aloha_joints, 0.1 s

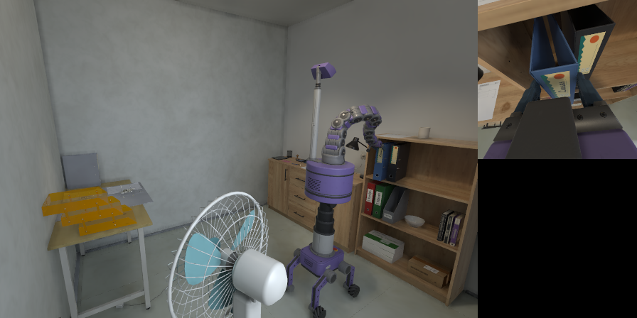R joints -11 9 28 30 14 -13 -63, 687 -5 300, 85 -2 -52, -2 -100 1, 73. Torso joints 240. Base. Camera -1494 -1104 671, 51 83 -22, 85 -53 0
[-0.195, 0.165, 0.497, 0.528, 0.246, -0.225, -1.096, 0.77, 0.240, 0.000, 0.000, 0.000]

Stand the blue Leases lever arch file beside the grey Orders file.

[-0.131, 0.157, 0.499, 0.558, 0.202, -0.244, -1.083, 0.67, 0.240, 0.000, 0.000, 0.000]
